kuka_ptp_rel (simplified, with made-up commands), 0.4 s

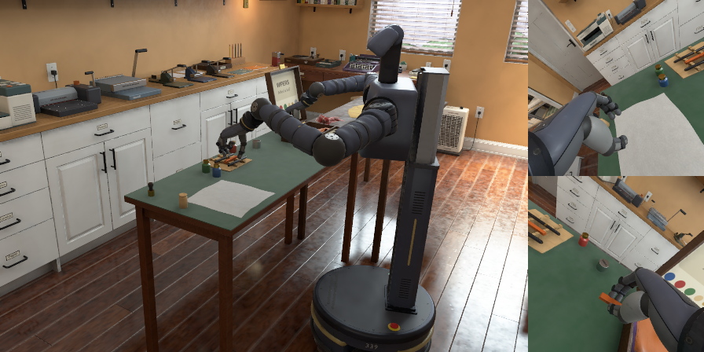R joints 59 88 -64 130 52 -65 70, 460 -365 897, 6 7 -100, 95 -30 4, 7, tips 15 36 125, 23 58 125, 6 58 125, -10 43 56, -22 42 51. L joints 77 67 -68 110 69 -63 36, 569 279 963, 7 -10 -99, -98 17 -9, 39, tips 14 -20 124, 24 -74 125, 6 -74 125, -10 -40 66, -21 -39 60. Torso joints 613. Base. Camera 140 1823 1510, 18 -91 -37, -98 -21 3

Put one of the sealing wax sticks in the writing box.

R: PTP_REL {A1 -2.68, A2 17.49, A3 -4.56, A4 2.78, A5 3.52, A6 17.73, A7 -4.98}
R: GRIP(0.0)
L: PTP_REL {A1 0.00, A2 -0.04, A3 -0.01, A4 -0.05, A5 0.00, A6 -0.01, A7 -0.01}
L: GRIP(39.3)
